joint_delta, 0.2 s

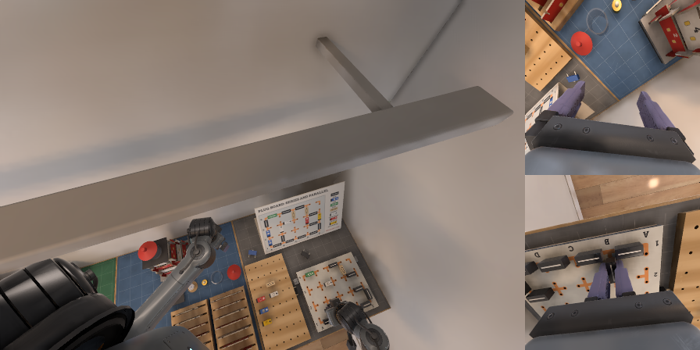R joints -7 28 -25 82 -41 -56 15, 289 -263 40, 0 0 -100, -77 64 0, 15. L joints -30 0 -3 118 43 -88 -40, 240 280 187, 0 0 -100, 0 100 0, 94. Torso joints 786. Base. Camera 216 35 1020, 42 26 -87, 54 -84 0

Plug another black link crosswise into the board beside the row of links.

R501500497496504502498515 L500501499500500500501500 B500500500
